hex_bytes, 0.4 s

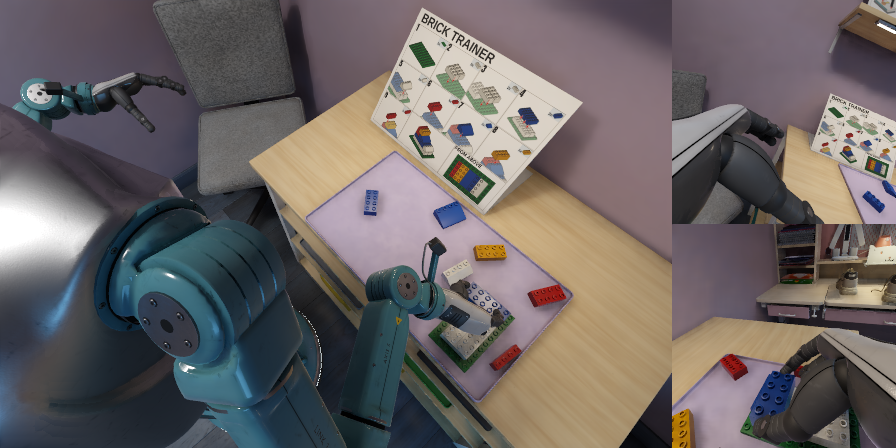R 242 657 176, 54 72 45, 64 0 -77, 39, tips 16 9 125, 16 81 126, 6 45 62. L -410 528 585, 85 41 -33, -39 8 -92, 96, tips 15 12 123, 21 -106 124, 4 -106 125. Base. Camera 748, -5 88 47, 100 5 0

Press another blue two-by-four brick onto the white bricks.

73C91481A81C7F97F8C1F800800800800800800800800800800800800800800800000800800800800800800800800800800800800
